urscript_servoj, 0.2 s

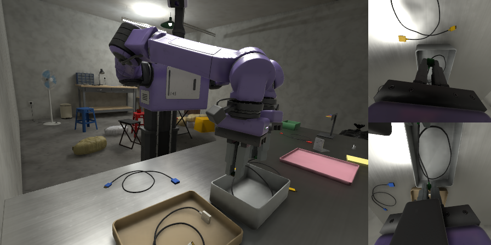R joints 107 21 57 59 -34 -92 -50, 640 -191 95, -1 0 -100, 96 29 -1, 11. L joints 103 -5 66 51 89 84 116, 608 -63 95, 13 -8 -99, 99 -2 13, 16. Torso joints 735. Base. Camera 871 -493 277, -80 55 -22, 55 83 6
servoj([1.8676, 0.3722, 0.9909, 1.0225, -0.5973, -1.6079, -0.8741]) # right
rq_move(226) # right
servoj([1.7936, -0.0870, 1.1460, 0.8959, 1.5515, 1.4635, 2.0309]) # left
rq_move(212) # left
set_torso([0.735])
set_base([0.000, 0.000, 0.0000])

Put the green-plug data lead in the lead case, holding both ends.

servoj([1.8007, 0.3483, 0.9719, 1.0101, -0.6571, -1.5025, -0.9116]) # right
rq_move(254) # right
servoj([1.6971, -0.1345, 1.1278, 0.7987, 1.5349, 1.4039, 2.0227]) # left
rq_move(255) # left
set_base([0.000, 0.000, -0.0001])
